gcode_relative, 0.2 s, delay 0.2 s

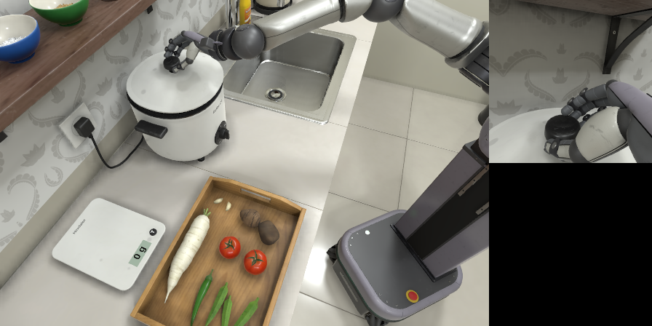R 711 -487 1110, 77 -11 -63, 9 -96 27, 34, tips 12 16 105, 18 60 105, 3 64 106, -10 57 102. Camera 790 168 1556, -22 -55 -80, -92 38 -1

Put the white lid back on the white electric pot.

G91 G1 X-0.2 Y0.4 Z-5.2 A0.0 B0.0 C0.0 S18.5
